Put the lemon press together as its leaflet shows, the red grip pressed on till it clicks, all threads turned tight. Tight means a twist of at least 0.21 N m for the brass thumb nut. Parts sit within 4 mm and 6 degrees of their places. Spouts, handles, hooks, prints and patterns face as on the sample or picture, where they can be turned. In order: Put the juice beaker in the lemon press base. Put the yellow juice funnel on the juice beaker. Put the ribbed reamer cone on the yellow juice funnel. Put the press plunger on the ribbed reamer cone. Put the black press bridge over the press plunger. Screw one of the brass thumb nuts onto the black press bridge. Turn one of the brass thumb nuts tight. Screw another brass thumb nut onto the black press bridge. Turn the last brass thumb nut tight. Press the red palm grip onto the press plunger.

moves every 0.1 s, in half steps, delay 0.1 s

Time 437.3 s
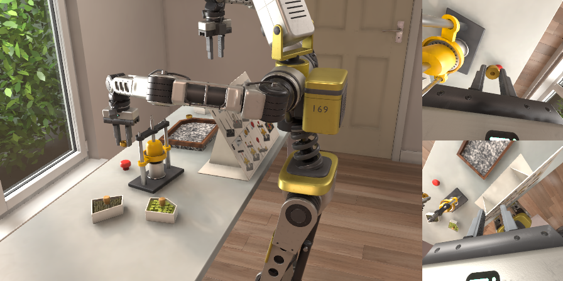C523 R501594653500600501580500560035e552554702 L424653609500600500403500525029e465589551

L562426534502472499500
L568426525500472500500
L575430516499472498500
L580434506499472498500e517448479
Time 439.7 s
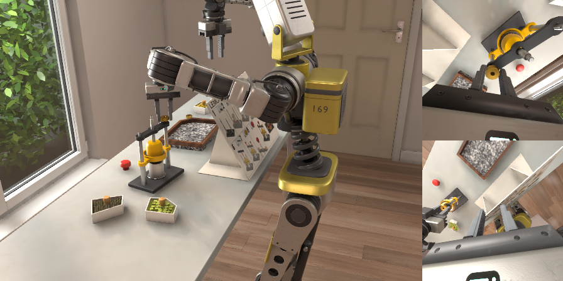C523 R501594653500600501580500560035e552554702 L457637613500600500400500494029e470574542

L502502499500602500500e495514496
L502502499500604500500
L502502499500604500500
L501502497500604500500
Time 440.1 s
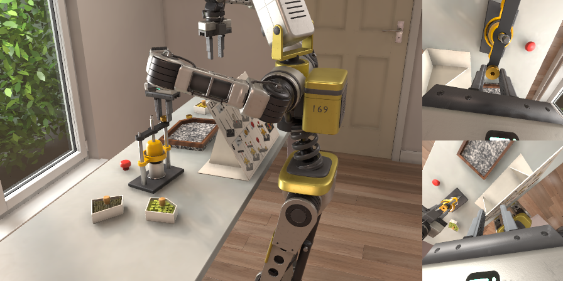C523 R501594653500600501580500560035e552554702 L457637613500600501423499564029e468578541

L502502499498604501500e496512500
L502502499498604501500
L502502499500606500500
L502502499500606500500
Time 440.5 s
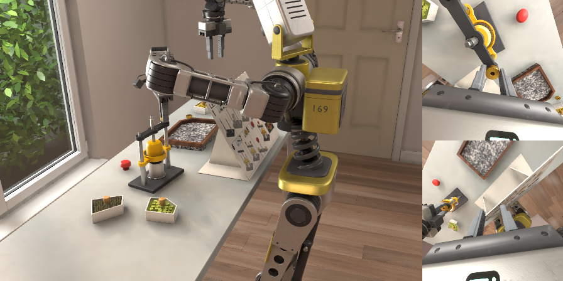C523 R501594653500600501580500560035e552553702 L456637613500600501488499599029e467581541

L502502499500604500500e497510499
L502502499500604500500
L502502499500604500500
L502502499500604500500
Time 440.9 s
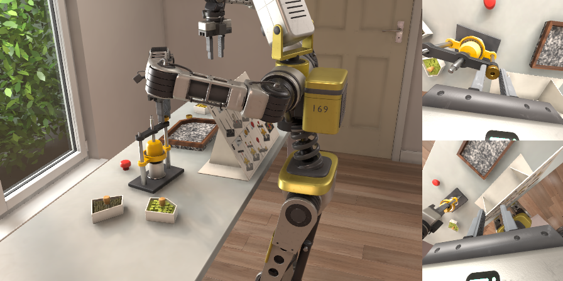C523 R501594653500600501580500560035e552554702 L457637613500600501567499574029e467583541

L502502499498604501500
L500502500498598501500e499504503
L500502500500562500500
hold
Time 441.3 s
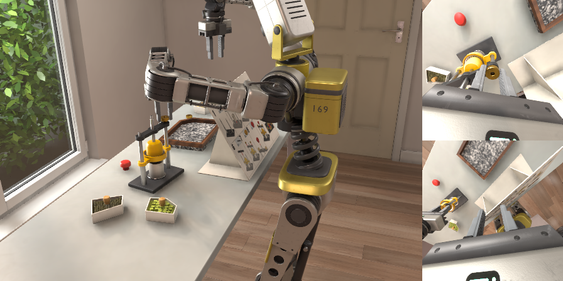C523 R501594653500600501580500560035e552554702 L457637613500600501596500528029e466585542

L499502498500504500500
hold
hold
L499502498500500500514
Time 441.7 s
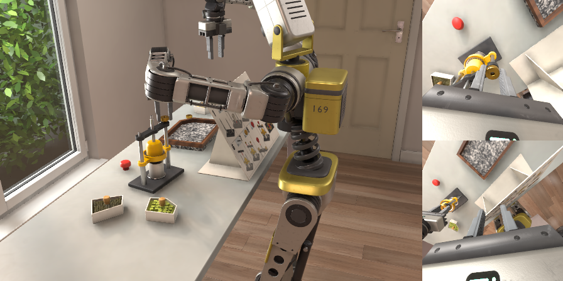C523 R501594653500600501580500560035e552554702 L457637613500600501596500527029e466585541

hold
hold
hold
L501498502500492500500
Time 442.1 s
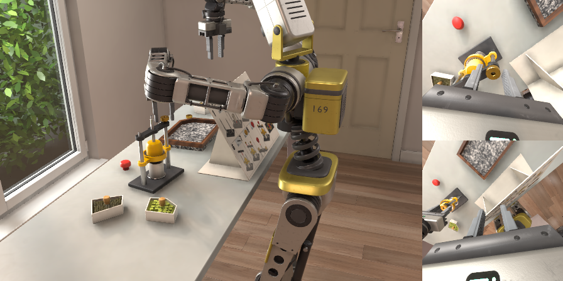C523 R501594653500600501580500560035e552554702 L456638613500600501596500527043e466585541

L501498502500454500500
L500500500500412500500
L502500499500392500500
L502500499499388498500
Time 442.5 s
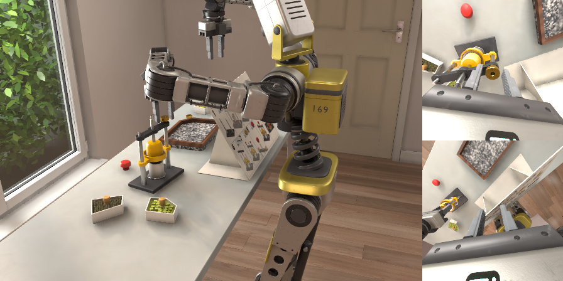C523 R501594653500600501580500560035e552554702 L457638613500600500570500572043e467584541

L500500500500388500500e504482502
L498500501500388500500
L500498500500388500500
L500500500500388500500
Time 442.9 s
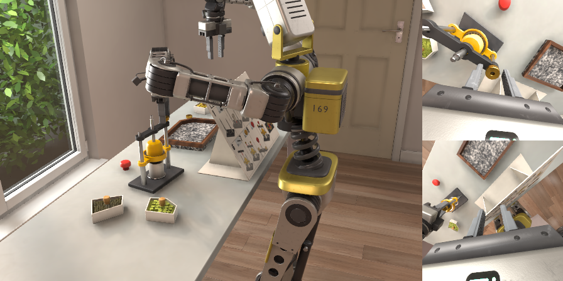C523 R501594653500600501580500560035e552553702 L457638613500600500495500600043e467581542

L500500500500388500500e506482501
L502500499502388499500
L500498500500388500500
L500500500500388500500
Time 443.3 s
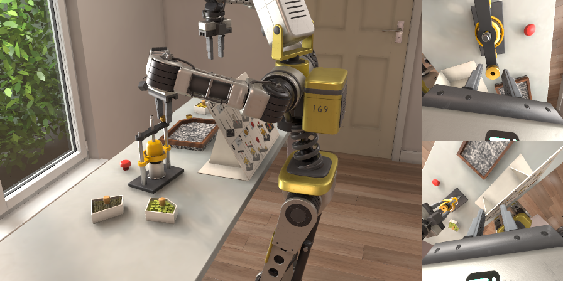C523 R501594653500600501580500560035e552554702 L457638613500600500423500564043e468578542

L500500500500388500500e507482503
L502500499500388500500
L503500501500388500500
L500500500500388500500e508480505
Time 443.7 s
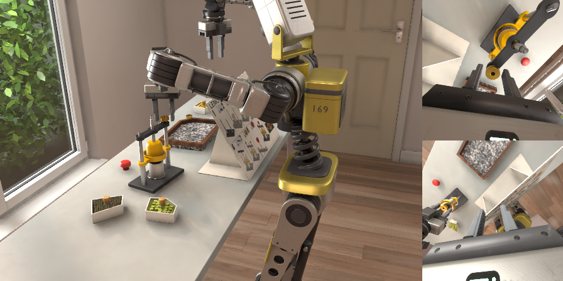C523 R501594653500600501580500560035e552554702 L457638613500600500403500477043e470574543

L498500501500388500500
L500500500500388500500
L500500500500388500500e510478505
L500500500500388500500
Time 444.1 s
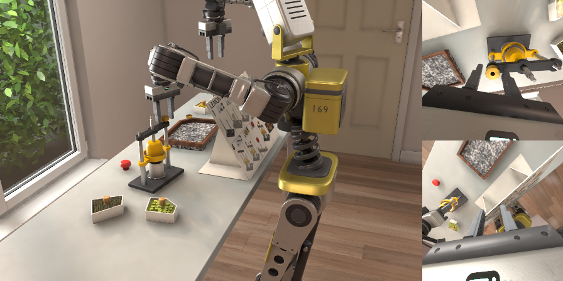C523 R501594653500600501580500560035e552554702 L457638613500600500442500419043e471570544

L500500500500388500500
L500500500500388500500
L500500500500388500500e514474510
L500500500500388500500
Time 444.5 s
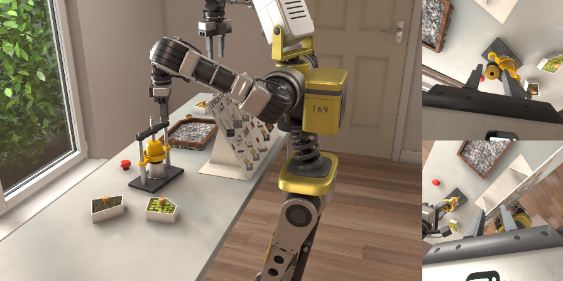C523 R501594653500600501580500560035e552554702 L457638613500600500520500402043e474565545

L500500500500388500500
L500500500500388500500
L500500500500388500500
L500500500500396500500e519472514
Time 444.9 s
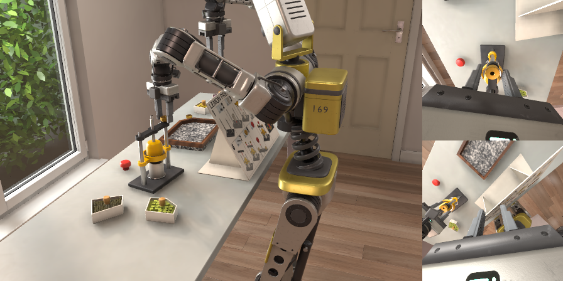C523 R501594653500600501580500560035e552554702 L457638613500600500586500448043e477560548

L500498500500434500500
L500498500
hold
hold
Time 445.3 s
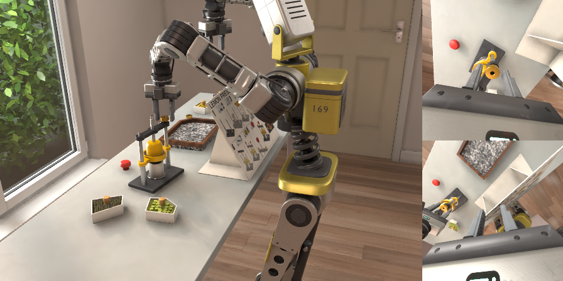C523 R501594653500600501580500560035e552554702 L457638613500600500597500475043e479557549

L500500500500500500460
L500500500500500500460
L500500500500500500468
hold
L502500499500524500500
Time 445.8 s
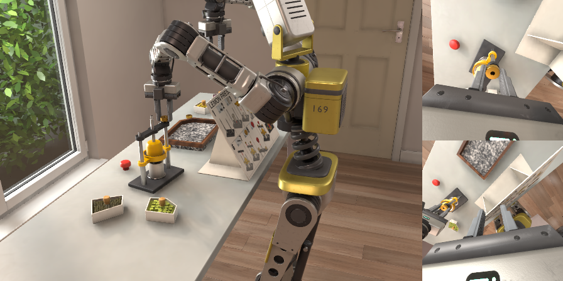C523 R501594653500600501580500560035e552554702 L457638613500600500597500475029e479557549

L502500499500568500500
L502502499500600500500
L502502499500612500500
L502502499500614500500
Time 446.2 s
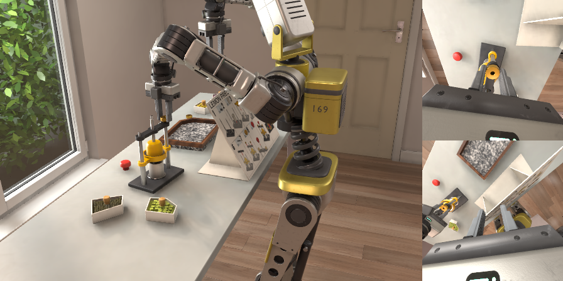C523 R501594653500600501580500560035e552554702 L457638613500600500564500423029e476562546

L502500499500614500500
L502500499500612500500e487522492
L502500499500612500500
L502500499500614500500
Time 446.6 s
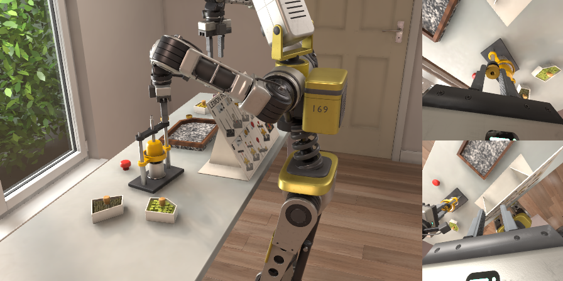C523 R501594653500600501580500560035e552554702 L457638613500600500498500400029e473567544

L502500499500614500500
L502502499500612500500e492518495
L502502499500612500500
L502502499500614500500
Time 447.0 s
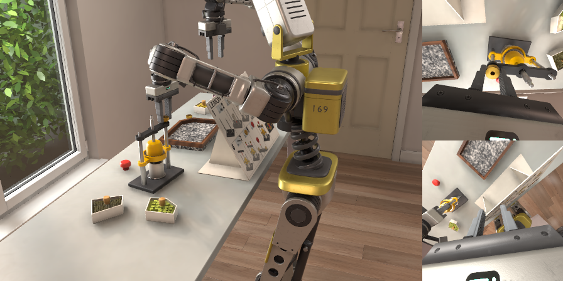C523 R501594653500600501580500560035e552554702 L457638613500600500425500434029e471571543

L502500499500614500500
L502500499500612500500
L502500499500612500500e495514496
L502500499500612500500
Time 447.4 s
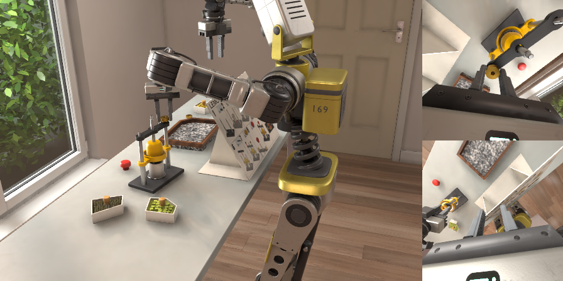C523 R501594653500600501580500560035e552554702 L457638613500600500401500510029e469576542

L501500497500612500500
L501500497500612500500
L501502497500612500500e496512498
L502502499500612500500
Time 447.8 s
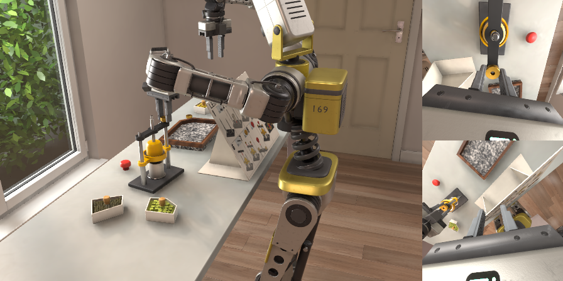C523 R501594653500600501580500560035e552554702 L457638613500600500440500580029e468579542

L502502499501612502500
L502502499501612502500
L500500500500612500500
L500500500500612500500e497510499
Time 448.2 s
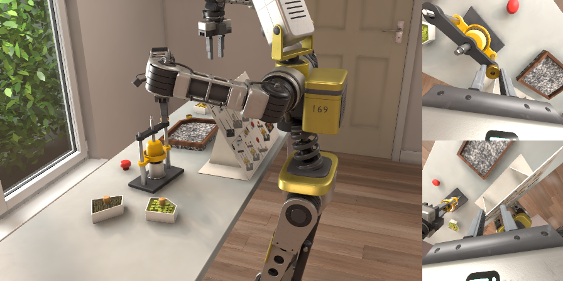C523 R501594653500600501580500560035e552554702 L457638613500600500517500598029e467582542

L500500500500612500500
L500500500500614500500
L500500500500614500500
L500500500500588500500
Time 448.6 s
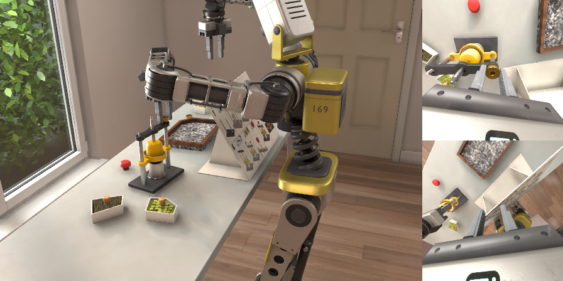C523 R501594653500600501580500560035e552554702 L457638613500600500589500545029e466585541

L500500500500544500500
hold
hold
L502500499500500500514
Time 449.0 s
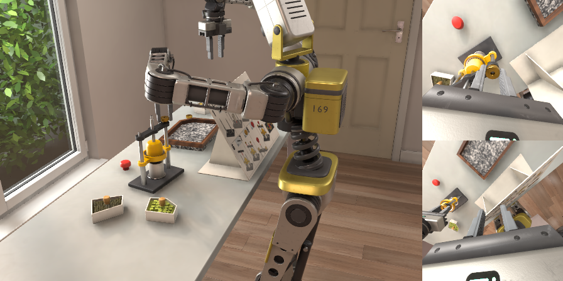C523 R501594653500600501580500560035e552554702 L457638613500600500596500527029e466586541

hold
hold
hold
L498500501500492500500
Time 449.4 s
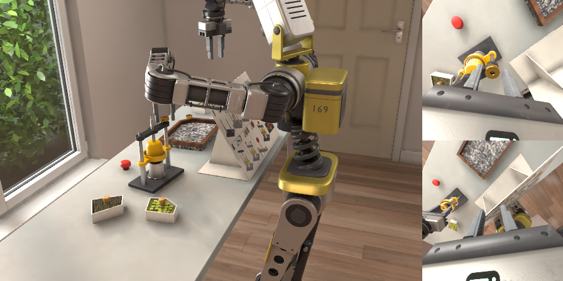C523 R501594653500600501580500560035e552554702 L457638613500600500596500526043e466586541

L498500501500454500500e503488501
L500500500500412500500
L500500500500392500500
L500502500500388500500
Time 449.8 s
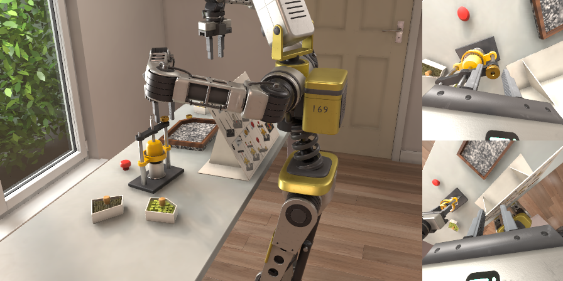C523 R501594653500600501580500560035e552554702 L457638613500600500577500564043e467584541

L500500500500388500500e504484502
L500500500500388500500
L501498502502388499500
L500500500502388499500
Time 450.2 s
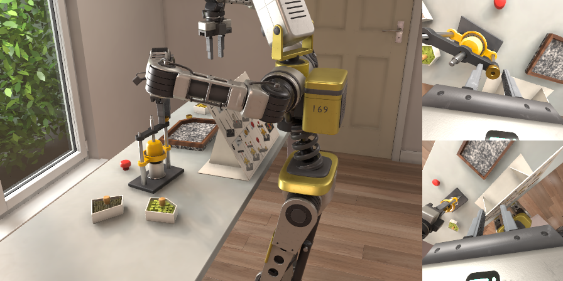C523 R501594653500600501580500560035e552554702 L457638613500600500505500600043e467581542

L500500500500388500500e506482501
L500500500500388500500
L500498500500388500500
L500500500500388500500
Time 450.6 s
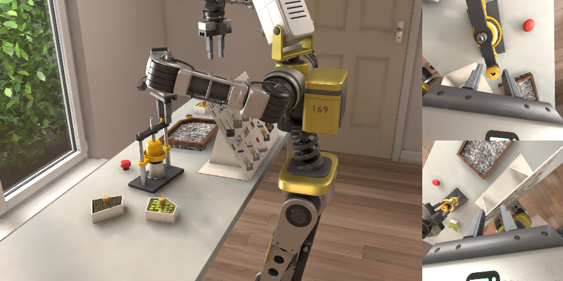C523 R501594653500600501580500560035e552554702 L457638613500600500430500572043e468578542

L500500500500388500500e507480503
L500500500500388500500
L500500500502388499500
L500500500502388499500
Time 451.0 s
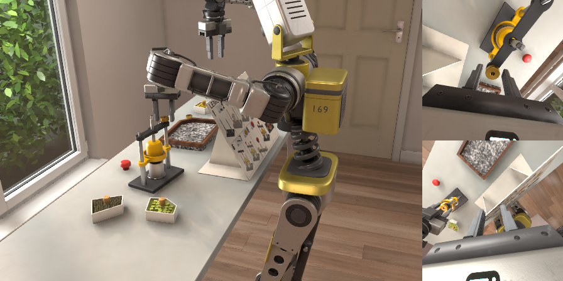C523 R501594653500600501580500560035e552554702 L457638613500600500400500498043e469574542

L500500500500388500500e509478506
L500500500500388500500
L500500500500388500500
L502500499499388498500
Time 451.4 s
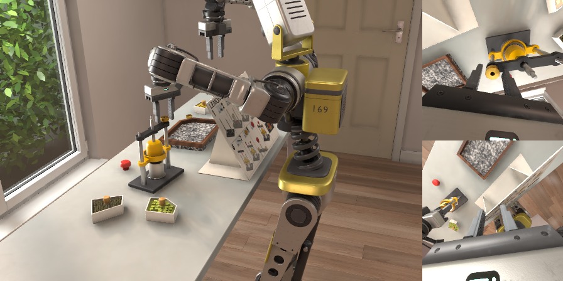C523 R501594653500600501580500560035e552554702 L457638613500600500434500425043e471570543

L500500500500388500500e512474511
L500500500500388500500
L501500502500388500500
L500500500500388500500
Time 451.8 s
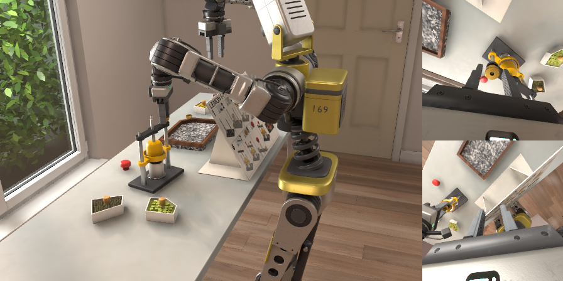C523 R501594653500600501580500560035e552554702 L457638613500600500510500400043e474565545

L500500500500388500500
L500500500500388500500e518472512
L500500500500388500500
L500498500500396500500
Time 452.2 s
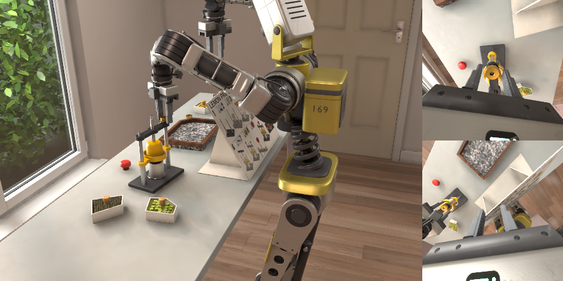C523 R501594653500600501580500560035e552554702 L457638613500600500580500440043e477560548

L500500500502434499500
hold
L500500500500496500500
hold
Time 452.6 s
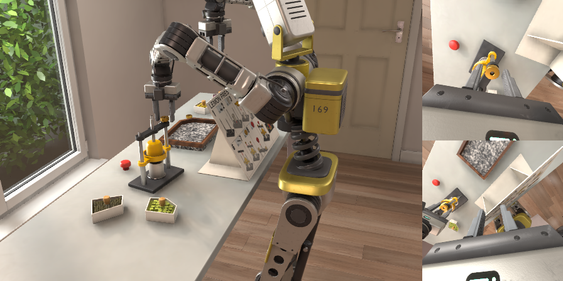C523 R501594653500600501580500560035e552554702 L457638613500600501597500475043e478558548

hold
L500500500500500500460
L500500500500500500460
L502500499499500498471
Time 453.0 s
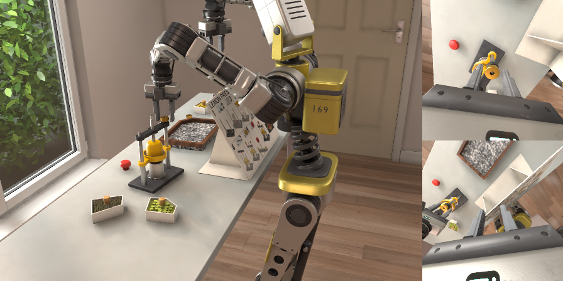C523 R501594653500600501580500560035e552554702 L457638613500600501597500476029e478558548

hold
L502500499500508500500
L502500499500546500500
L502500499500588500500
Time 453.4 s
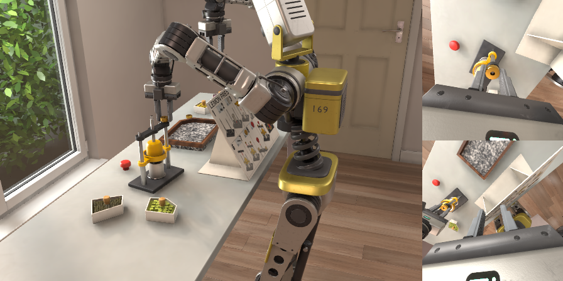C523 R501594653500600501580500560035e552554702 L457638613500600500593500463029e477559548

L502500499500610500500
L502500499500614500500
L502500499500614500500
L502500499500612500500e487522492
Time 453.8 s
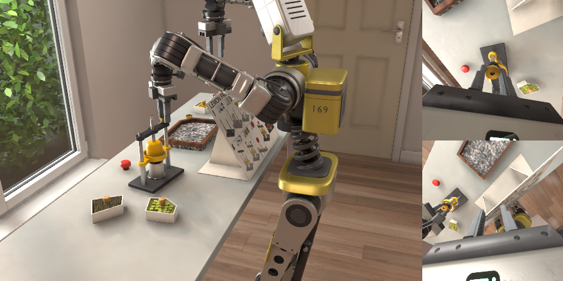C523 R501594653500600501580500560035e552554702 L457638613500600500538500407029e474565545

L502500499500612500500
L502500499500614500500
L502500499500614500500
L502500499500614500500e491518494
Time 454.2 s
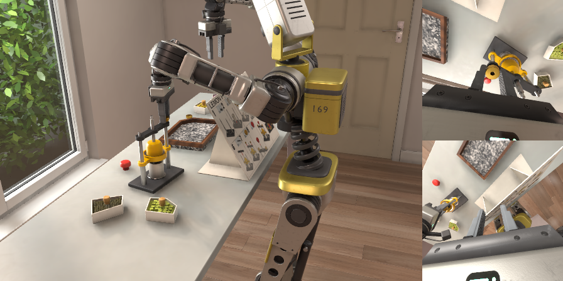C523 R501594653500600501580500560035e552554702 L457638613500600500458500409029e471570544

L502500499500614500500
L502500499500614500500
L502500499500614500500
L502500499500614500500e495516496
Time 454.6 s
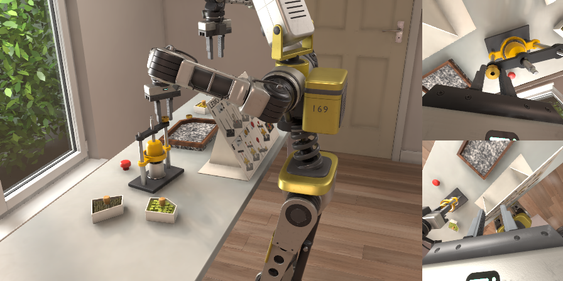C523 R501594653500600501580500560035e552554702 L457638613500600500405500469029e470574543

L502500499500612500500
L502500499500612500500
L502500499500614500500
L502500499500614500500e495514496
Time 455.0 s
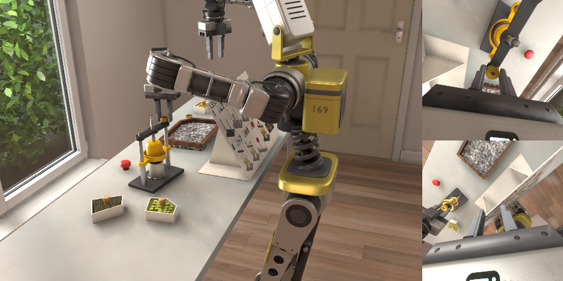C523 R501594653500600501580500560035e552554702 L457638613500600500413500549029e468578542

L502500499500614500500
L502500499500614500500
L502500499500614500500
L502500499500612500500e498510497
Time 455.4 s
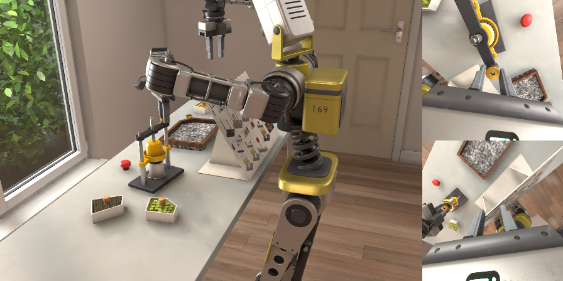C523 R501594653500600501580500560035e552554702 L457638613500600500477500597029e467581542

L502500499502612499500
L502500499502614499500
L502500499500614500500
L502500499500612500500e497510499
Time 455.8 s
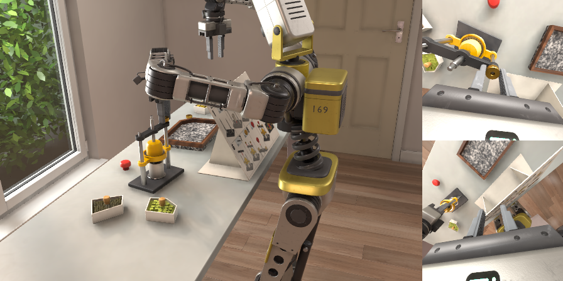C523 R501594653500600501580500560035e552554702 L457638613500600500555500583029e467584542

L502500499500612500500
L502500499500606500500
L502500499500568500500
L502500499500526500500
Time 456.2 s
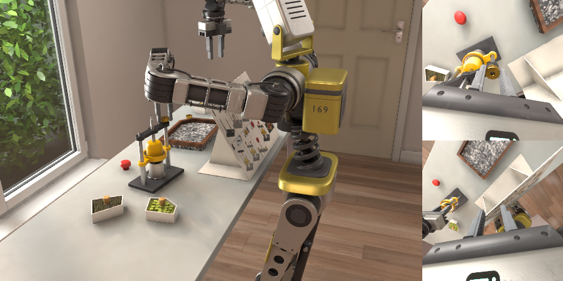C523 R501594653500600501580500560035e552554702 L457638613500600500596500529029e466586542

hold
hold
L502500499500500500514
hold
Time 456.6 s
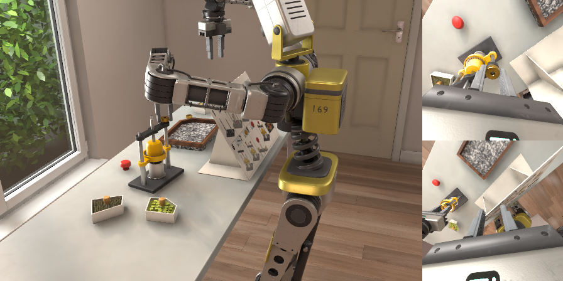C523 R501594653500600501580500560035e552554702 L457638613500600500596500527030e466586542

hold
hold
L498500501500492500500
L498500501500454500500
